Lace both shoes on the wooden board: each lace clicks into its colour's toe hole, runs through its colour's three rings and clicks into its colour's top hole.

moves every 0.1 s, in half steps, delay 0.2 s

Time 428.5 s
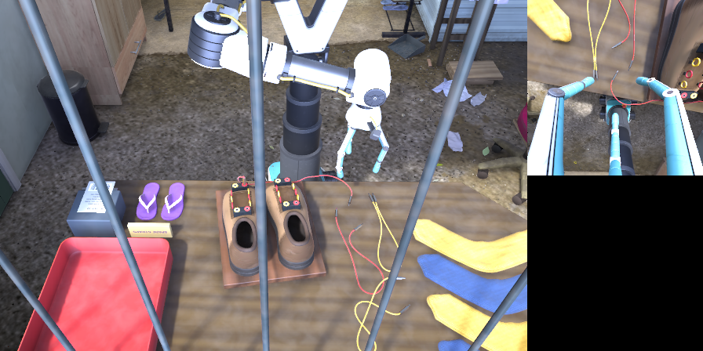C546 R558718474500600500406500534080t500453706i540523706m460523706e473624475

Rt500512497i490494497m510494497
Rt500509496i492495496m508496496
Rt500507496i493496496m507496496
Ri495497497
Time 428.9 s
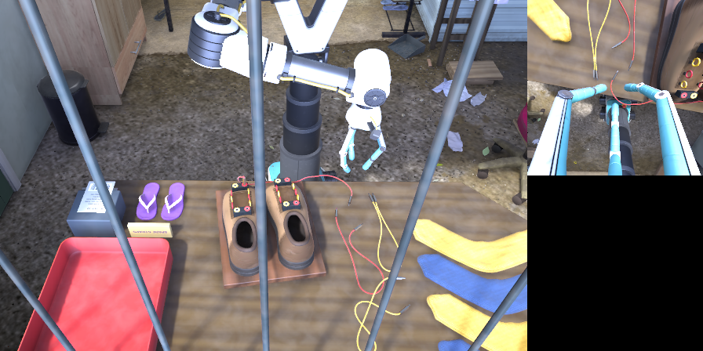C546 R558718474500600500406500534036t500476703i522512703m479512703e473624475

R501506503t500507498i493496497m507496497
R502520501t500512497i485491495m515491495
R502546501t500499500i499500500m501500500
R502576501t500506498i491495497m509495497
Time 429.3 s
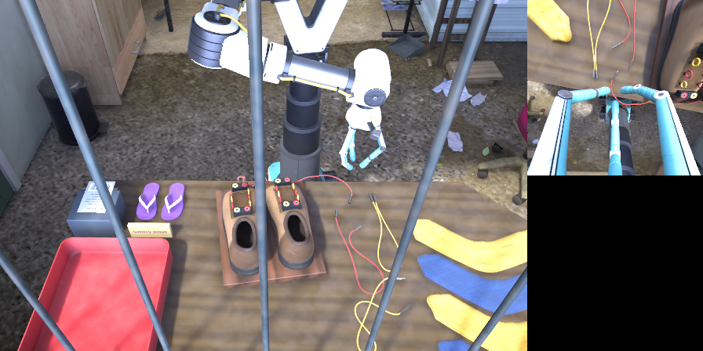C546 R558718474500600500406500534016t500486699i513507698m488507698e473624475

R501600503t500496502i506504503m494503503
R501612503
R501602503498498499500e513556499
R501580503e511544500
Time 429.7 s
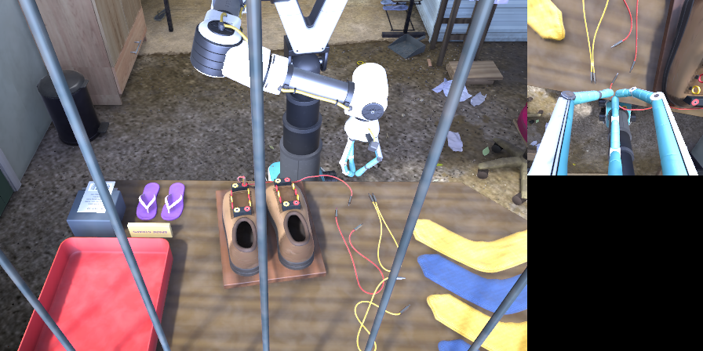C546 R558731474499600501406499534008t500488698i508505698m492505698e475633474

R501552503m499501500e506526500
hold
hold
hold
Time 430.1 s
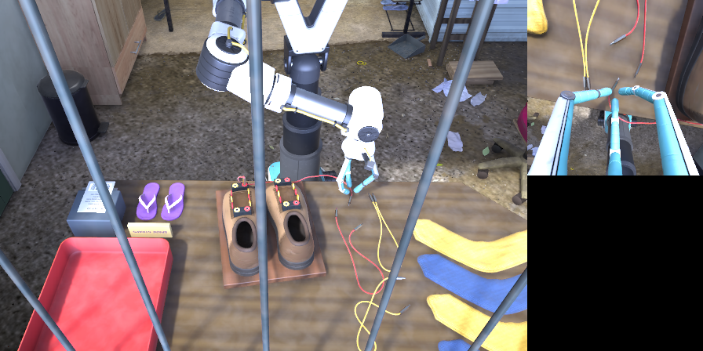C546 R558744474500600500406500534016t500486699i512507700m488507700e476638474

hold
R503508503
R503518503
R502530505
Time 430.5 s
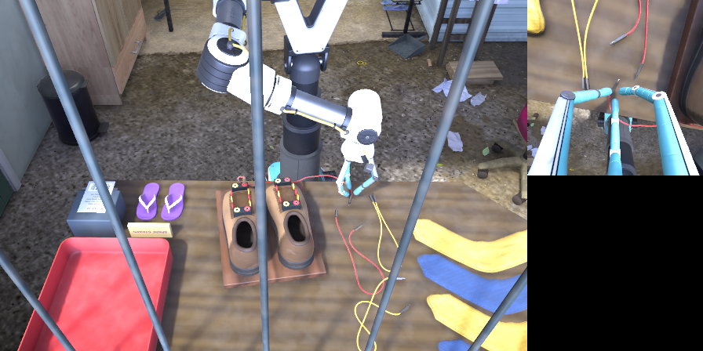C546 R558745474500600500406500534016t500486699i512507700m487507700e476638474

R503534503
R503530503
R503524503
hold
